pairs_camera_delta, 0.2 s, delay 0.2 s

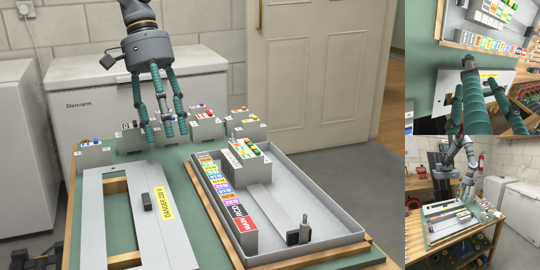R -71 -6 786, 24 97 0, 91 -23 -34, 66. Base. Camera 428, -5 -92 -40

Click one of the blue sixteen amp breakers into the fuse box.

position x=-96 y=-7 z=+32 rotation rx=-0.4 ry=-1.1 rz=+3.1 | base forward=+0 left=+0 turn_left=+0.0
